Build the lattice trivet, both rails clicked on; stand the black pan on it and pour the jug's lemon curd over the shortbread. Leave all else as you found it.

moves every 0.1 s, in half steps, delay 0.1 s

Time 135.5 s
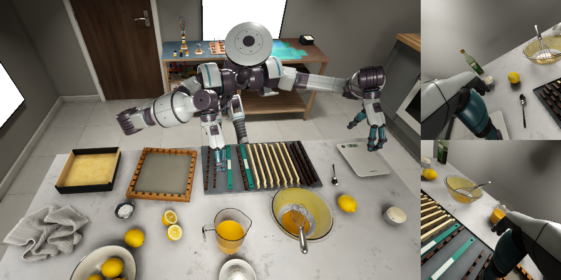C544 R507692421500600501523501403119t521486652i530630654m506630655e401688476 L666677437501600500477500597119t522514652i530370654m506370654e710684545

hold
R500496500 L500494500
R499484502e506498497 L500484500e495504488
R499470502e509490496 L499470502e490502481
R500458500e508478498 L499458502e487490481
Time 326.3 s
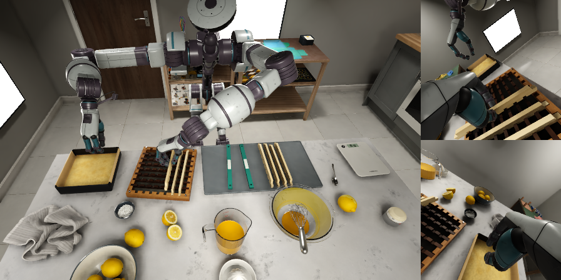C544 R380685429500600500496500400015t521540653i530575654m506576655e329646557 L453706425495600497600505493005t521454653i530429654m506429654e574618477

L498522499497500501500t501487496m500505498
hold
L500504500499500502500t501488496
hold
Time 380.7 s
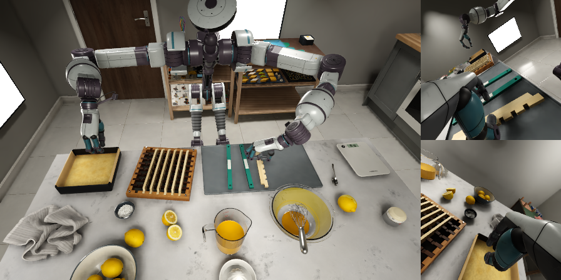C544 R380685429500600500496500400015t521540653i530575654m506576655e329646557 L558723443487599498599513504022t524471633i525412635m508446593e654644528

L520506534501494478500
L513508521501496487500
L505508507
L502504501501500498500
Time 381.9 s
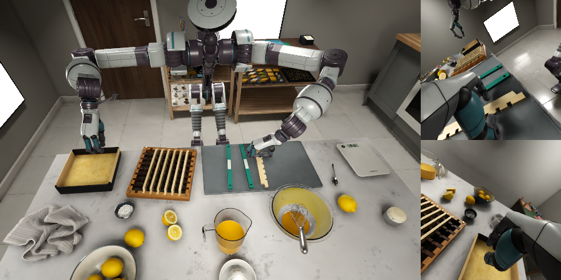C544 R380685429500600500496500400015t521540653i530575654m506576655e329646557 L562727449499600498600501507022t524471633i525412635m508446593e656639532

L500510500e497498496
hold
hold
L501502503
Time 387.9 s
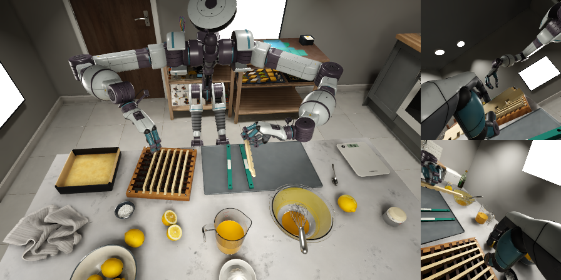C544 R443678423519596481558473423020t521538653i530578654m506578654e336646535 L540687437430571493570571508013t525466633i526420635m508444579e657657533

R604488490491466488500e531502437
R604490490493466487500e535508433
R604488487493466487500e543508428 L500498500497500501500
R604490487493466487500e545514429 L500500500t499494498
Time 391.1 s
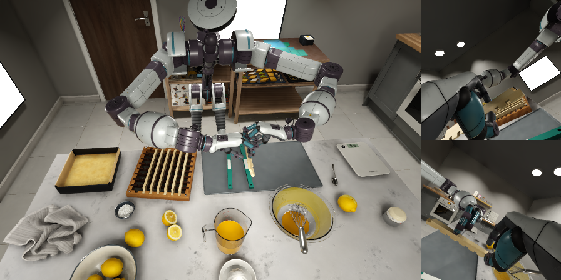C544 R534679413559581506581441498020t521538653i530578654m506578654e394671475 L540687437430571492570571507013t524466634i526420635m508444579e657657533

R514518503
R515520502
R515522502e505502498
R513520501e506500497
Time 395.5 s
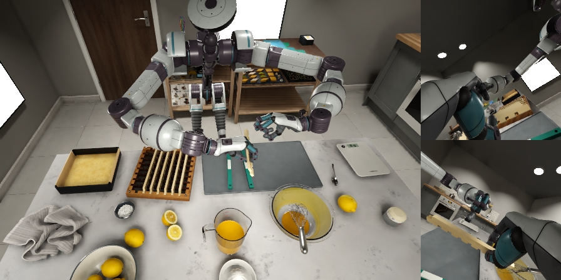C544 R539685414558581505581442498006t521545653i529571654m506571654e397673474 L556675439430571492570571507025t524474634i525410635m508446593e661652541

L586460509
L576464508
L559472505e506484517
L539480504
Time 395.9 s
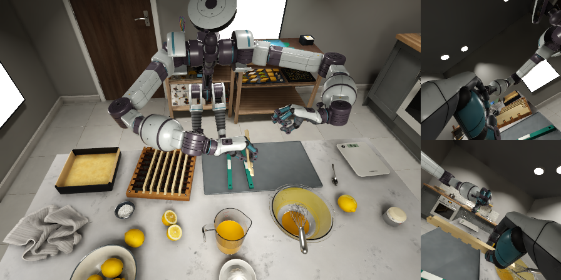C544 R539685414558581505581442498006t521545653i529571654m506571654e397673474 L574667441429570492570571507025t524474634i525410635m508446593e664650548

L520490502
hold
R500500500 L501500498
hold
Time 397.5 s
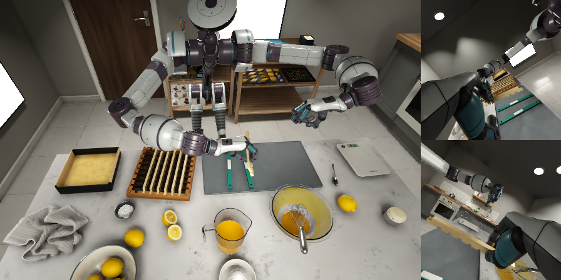C544 R539685414558581505581442498006t521545653i529571654m506571654e397673474 L594656431468595497594532510025t524473633i525410635m508446593e659634539

L537434470503500463500e463432456
L533436475502500467500
L525442480504500472500
L517458486502500480500
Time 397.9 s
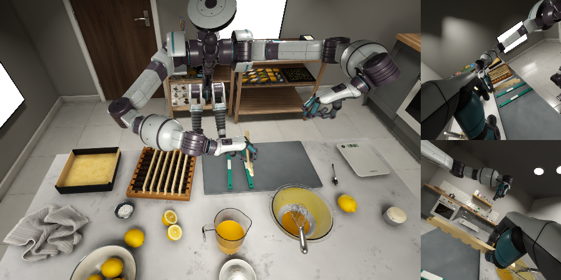C544 R539685414558581505581442498006t521545653i529571654m506571654e397673474 L603642425492600499599508511024t524473633i525410635m508446593e652621530

L509474491501500487500
L506488497
hold
hold
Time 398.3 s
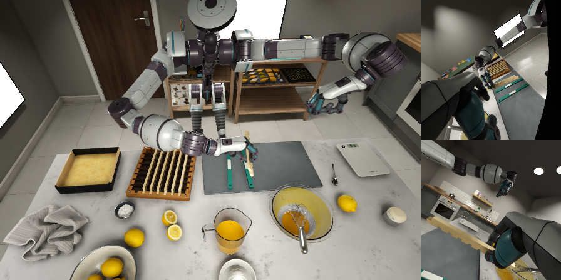C544 R539685414558581505581442498006t521545653i529571654m506571654e397673474 L605637424500600500599500511024t524473633i525410635m508446593e648615527

hold
Rt499512496i501493498
Rt500515495i500491497m501494497
Ri500491497
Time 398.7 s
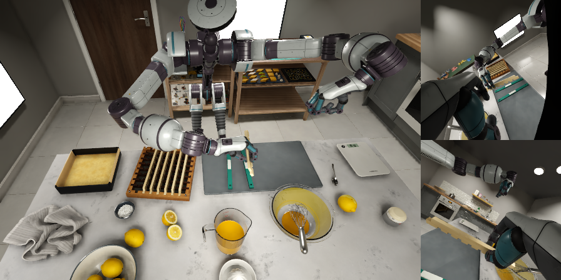C544 R539685414558581505581442498005t521545653i530570654m506571654e397673474 L605637424500600500599500511024t524473633i525410635m508446593e648615527

R497500501500502500500t501516494
R495500502500504500500t501516495
R492500502500506500500
hold
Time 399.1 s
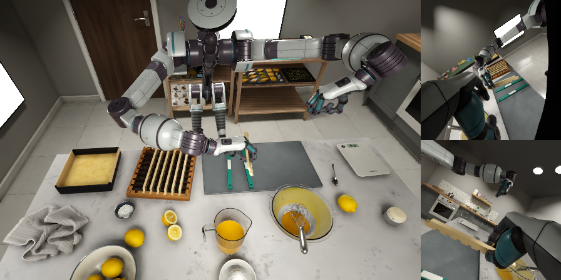C544 R538685414558581504581442496005t521545653i530570654m506571654e396673474 L605637424500600500599500511024t524473633i525410635m508446593e648615527

R497500501
hold
hold
R486504504499510502500
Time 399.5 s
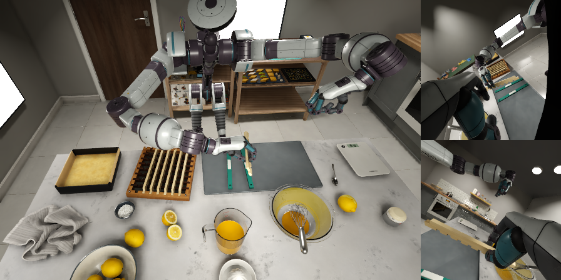C544 R538685414558581503581442496005t521545653i530570654m506571654e395672475 L605637424500600500599500511024t524473633i525410635m508446593e648615527

R473506508501522503500t501514495i500492497
R460506514502530505500
R454506516502534505500e429424529
R457506515500534504500
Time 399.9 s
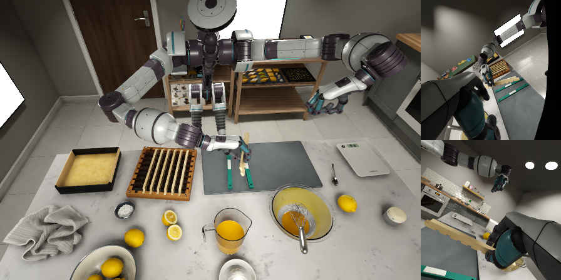C544 R531687415555583494581445481005t521545653i530570654m506571654e386667478 L605637424500600500599500511024t524473633i525410635m508446593e648615527

R464506512500530504500
R469504510503526504500t501516495
R472504509503524504500e473424519
R474504510503520504500e479456518
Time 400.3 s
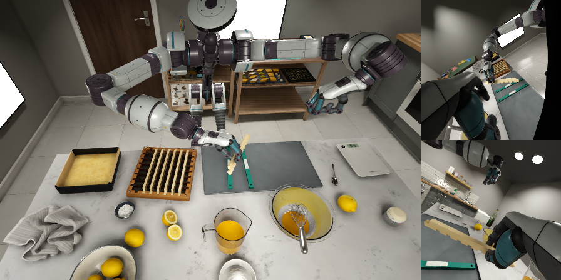C544 R523689417551585483577447464005t521545653i530570654m506571654e375648484 L605637424500600500599500511024t524473633i525410635m508446593e648615527

R475504509503518504500e480500516
R470504508503524504500e472540521
R462508511504532505500
R456504510503538504500
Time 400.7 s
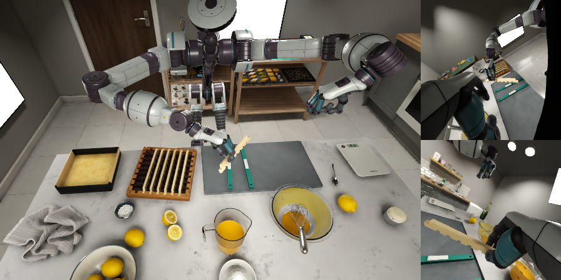C544 R518690419546586478572449453005t521545653i530570654m506571654e370646488 L605637424500600500599500511024t524473633i525410635m508446593e648615527

R453508510504538505500t502515495m500494498
R455508511504538505500
R455506511504540505500
R454508513505540503500e491516511
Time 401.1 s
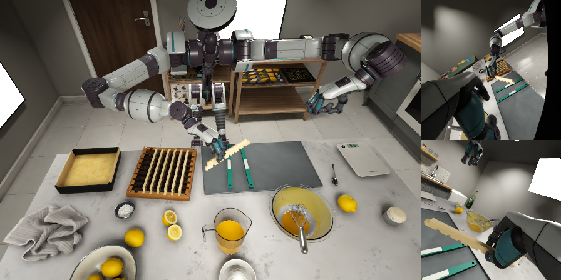C544 R507691422534588469556454431005t521545653i530570654m506571655e364657493 L605637424500600500599500511024t524473633i525410635m508446593e648615527

R454508513505538503500e493506508
R456508512505538503500
R455508511505538503500
R455510511507538504500t502514496i499493498
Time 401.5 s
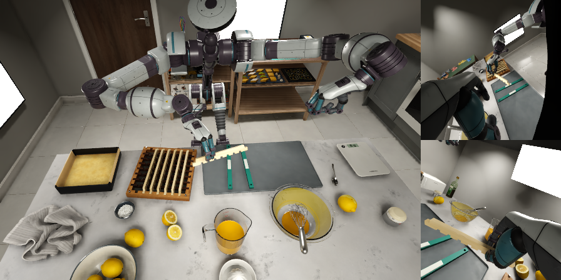C544 R497693424524590463534457416005t521545653i530570654m506571655e362660496 L605637424500600500599500511024t524473633i525410635m508446593e648615527

R455512511507538504500
R455510511507538504500e509498491
R455510511507538504500t502513496m500495498e510498490
R455510511508538502500t502512496e514498487
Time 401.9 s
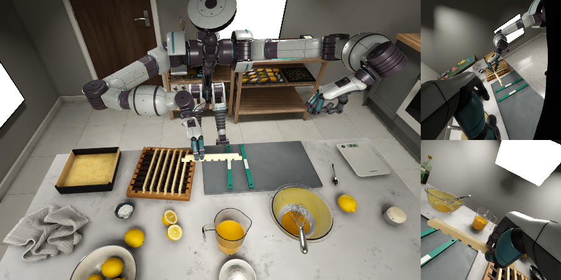C544 R487695426514592463513461409005t521545653i529571654m506571654e363662496 L605637424500600500599500511024t524473633i525410635m508446593e648615527

R456512512508538502500t501511496i500493497e515502485
R456510510508538502500t501510497i500494498e515502485
R456510510508538502500m500496498e515500485
R453512510509540500500t502512496i500494498
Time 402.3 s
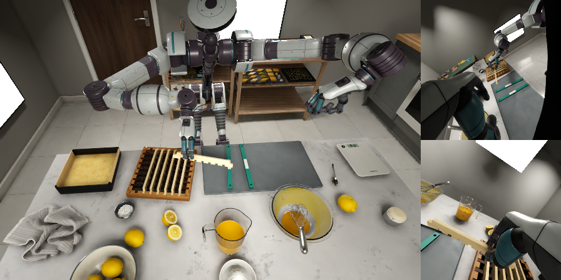C544 R476697428502594465484466407005t521545653i530571654m506570654e365662494 L605637424500600500599500511024t524473633i525410635m508446593e648615527

R453510510507540499500
R455510511507538499500
R456512510509538500500t501512496i500493497
R456512510509536500500e512502491
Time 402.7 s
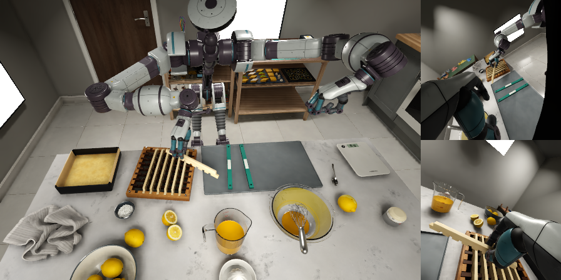C544 R465699431495595470458470414005t522545653i530571654m506570654e366664492 L605637424500600500599500511024t524473633i525410635m508446593e648615527

R457510508507534499500t501513496i500492497e506494494
R458510509505534498500t501514495i500491497m500495498e502456492
R458510509506534497500e500416491
R458506509506534497500e502400492
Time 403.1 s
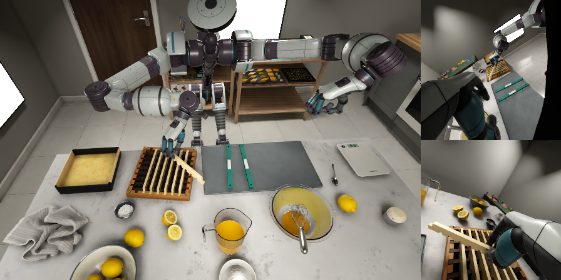C544 R456701433490596475437474427005t521545653i530571654m506570654e367661491 L605637424500600500599500511024t524473633i525410635m508446593e648615527

R456508510506536497500e499410497
R453508510506538497500e500422500
R451508509507538495500e503436502
R451510509507538495500e503446504
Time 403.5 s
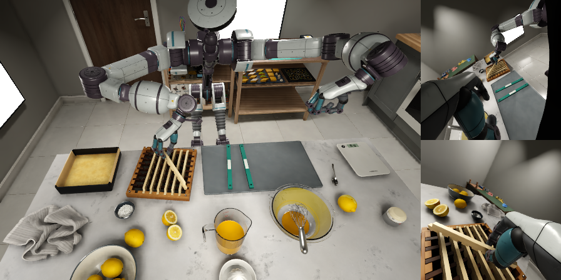C544 R446703435487597481419479445005t521545653i530571654m505570654e367642491 L605637424500600500599500511024t524473633i525410635m508446593e648615527

R452508508505538496500e499456506 Le500502500
R451506509503538495500e496464507
R452510512506538494500e494474510 Le500500500
R453506510503538495500e490476513
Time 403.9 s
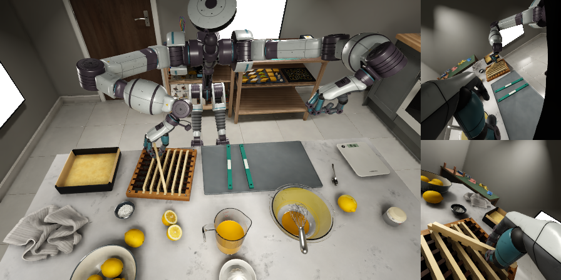C544 R435705438487598487406484470005t521545653i530571654m505570654e366633493 L605637424500600500599500511024t524473633i525410635m508446593e648616527

R451508509503538495500e490482513
R452508508503536495500e487486515
R459514507501532494500e490486513
R466524508500526496500t504515496i499493498m501491497e495488509
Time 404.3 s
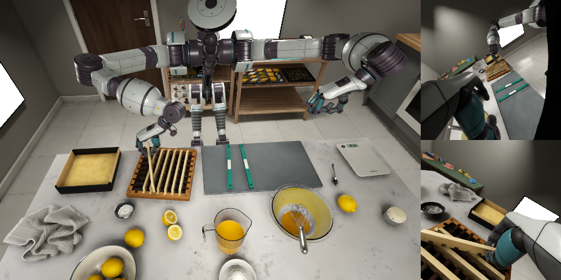C544 R425707440489599492401489496006t519545652i530569653m505573656e363629496 L605637424500600500599500511024t524473633i525410635m508446593e648615527

R476522505501518498500e501488503
R485520503500512500500i499496498m501488494e503492499
R493510501500506500500t507514496i500498499e503492499
Rt504512496i500495498m500494497
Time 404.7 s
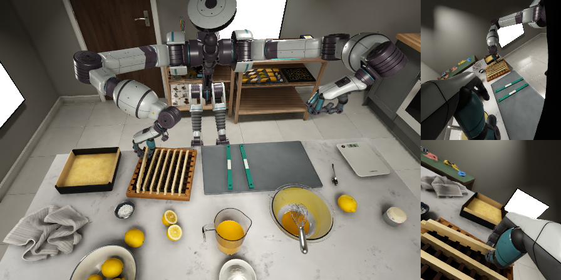C544 R421711441490599493401490508005t521545653i530571654m506570654e362627497 L605637424500600500599500511024t524473633i525410635m508446593e648615527

Rt501511496m500497499
hold
hold
Rt501512496i500492497
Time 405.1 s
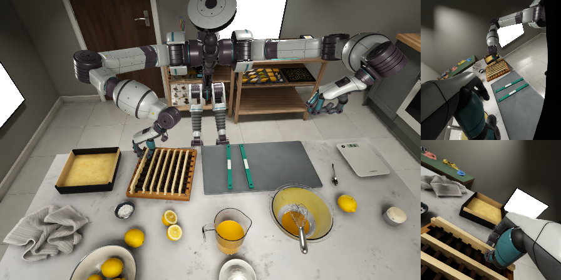C544 R421711441490599494401490508005t522545653i530571654m506570654e362626497 L605637424500600500599500511024t524473633i525410635m508446593e648615527

R501500503500498500500t501513496
R502500508497494501500
R504500514497490501500i499492497m500496498
R505500516497488501500
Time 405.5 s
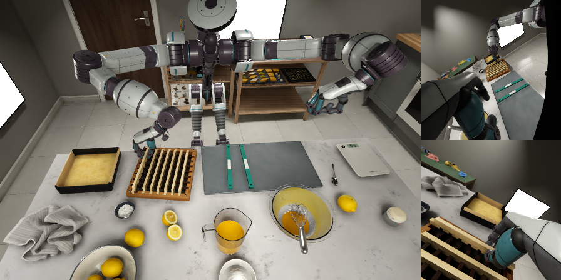C544 R421711442490599492401490506005t522545653i530571654m506570654e362626498 L605637423500600500599500511024t524473633i525410635m508446593e648615527

R503500511498492499500
R502500505498496499500
hold
Rt500514496i500491497
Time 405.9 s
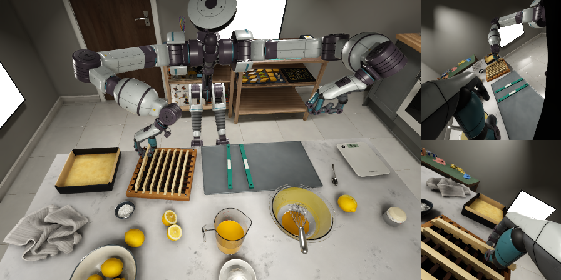C544 R422711444490599490400490500005t522545653i530571654m506569654e361626499 L605637424500600500599500511024t524473633i525410635m508446593e648615527

hold
R499502502497500501500
R499506502493500501500
R501510503491500500500t500512496i500492497m500497499
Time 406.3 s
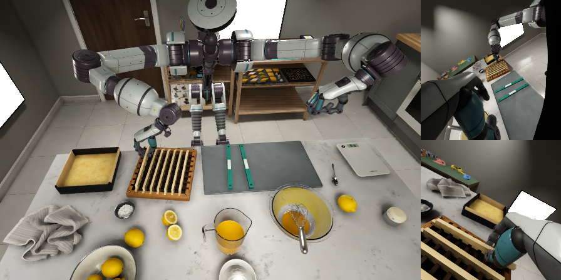C544 R422712444490599489400490501005t522545653i530571654m506570654e360627499 L605637424500600500599500511024t524473633i525410635m508446593e648615527

R501512503
R499512497
R498510495t500511496i499493497
R500508496497500501500
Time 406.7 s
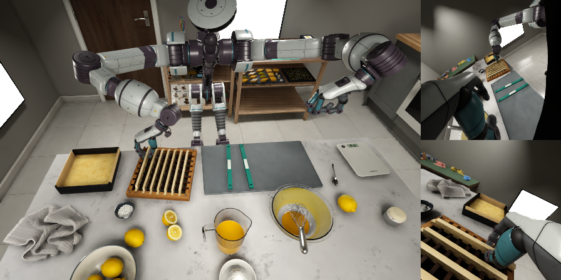C544 R421714444490599486400490501005t522545653i530571654m505570654e360628500 L605637424500600500599500511024t524473633i525410635m508446593e648615527

R500510500495500502500
R501510503495500502500t500513496i500491497
R501510503496500500500t500515496i500490497m501496499
Rt500515495m501496498
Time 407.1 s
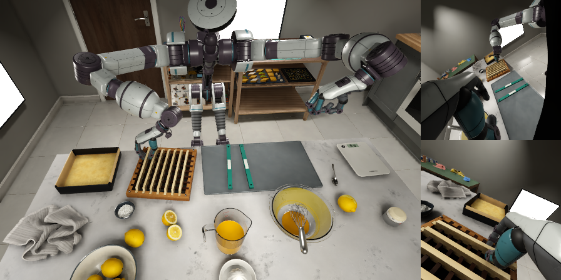C544 R422716443489598483401489501005t522545653i530571654m505570654e360629499 L605637424500600500599500511024t524473633i525410635m508446593e648615527

hold
R500500500t500513495m500496498
Rt500512496i500491497
Rt500511496i500492497m500497499
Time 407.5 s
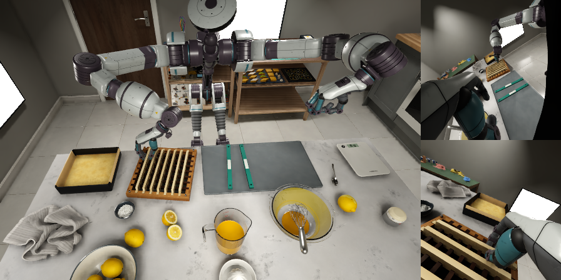C544 R422717444490598482401490502005t522545653i530571654m506570654e360630499 L605637424500600500599500511024t524473633i525410635m508446593e648615527

Rt500506498i500496498m500498499
Rt500501500i499500500m501500500
Rt500499500i500501500m500501500
Rm500501500
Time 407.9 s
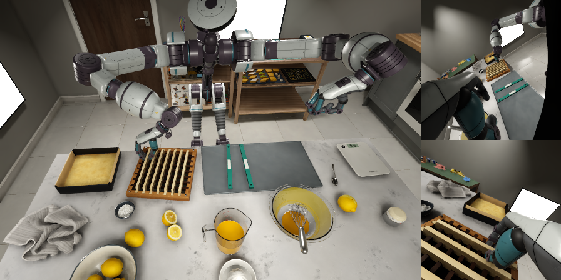C544 R422717444490598482401490502007t522544653i530572654m506570654e360630499 L605637424500600500599500511024t524473633i525410635m508446593e648615527

Ri500501500m500501500
Rt500499500i500501500m500501500
Rt500497500i500502500m500502500
Ri500502500
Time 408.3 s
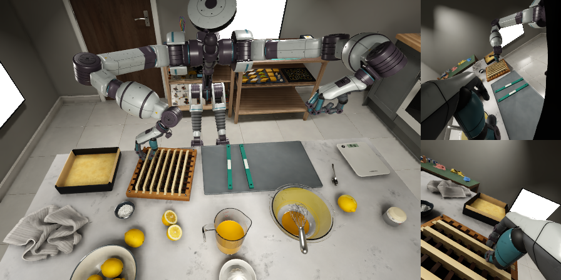C544 R422717444490598482401490502009t522544653i530574654m506572655e360630499 L605637424500600500599500511024t524473633i525410635m508446593e648615527

Rt500497500i500501500
Rt500497500m500501500
R500500500i500499500
R500498500t500496501
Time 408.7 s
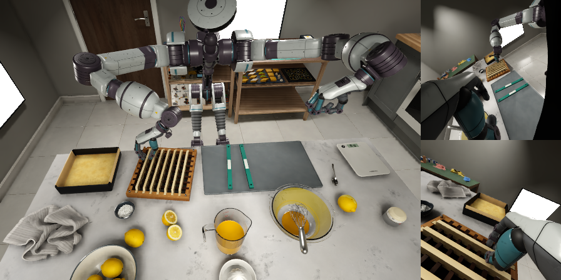C544 R422717444490598482401490502012t522543652i530575654m506574655e360630499 L605637424500600500599500511024t524473633i525410635m508446593e648615527

R500494500
R502488501
R502478501e501488503
R500468500t500499500e499480506
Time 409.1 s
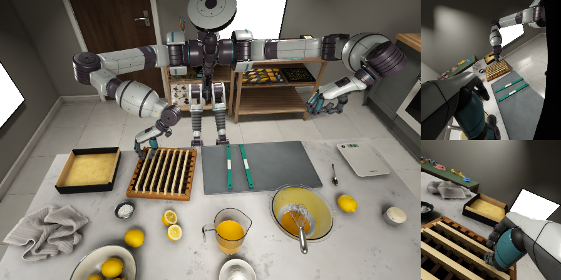C544 R422715444490598482401490501014t522540653i530574654m506574655e360629500 L605637424500600500599500511024t524473633i525410635m508446593e648615527

R500456500t500501500m500501500e497476510
R500444500i500501500
R500436500m500501500
R500436500m500501500
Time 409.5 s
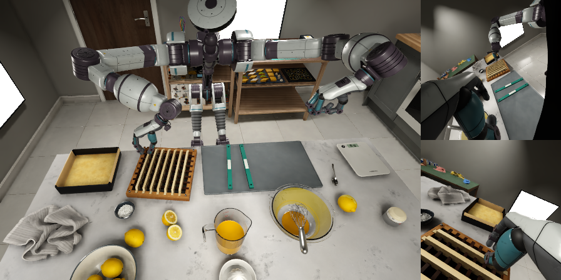C544 R422704444490598482401490501015t522540653i530575654m506575655e359625502 L605637424500600500599500511024t524473633i525410635m508446593e648615527

R500448500
R500466500e502482505
R498482499
hold
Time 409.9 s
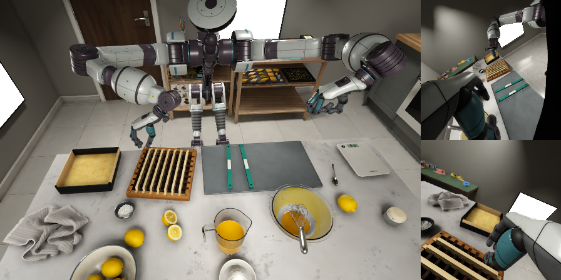C544 R422695444490598482401490501015t522540653i530575654m506576655e358621504 L605637424500600500599500511024t524473633i525410635m508446593e648615527

hold
R500500500
hold
R497498498 L498502499500502500500t500497500i500504500
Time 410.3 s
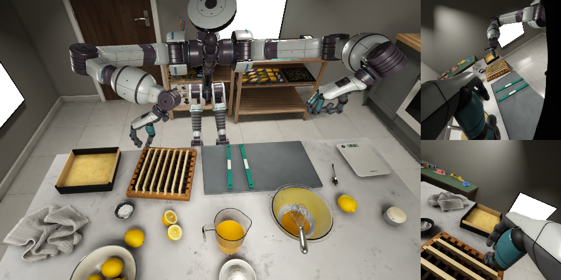C544 R422694444490598482401490501015t522540653i530575654m506576655e358620504 L605637424500600500599500511024t524473633i525410635m508446593e648615527

R489498496 L496506500500506500500t500495500i500505500
R475492491504500497500 L490514501500512500500i500505500
R460480485506500497500 L483522502500520500500i500504500
R462476486 L481520501500518500500t500498500i500503500
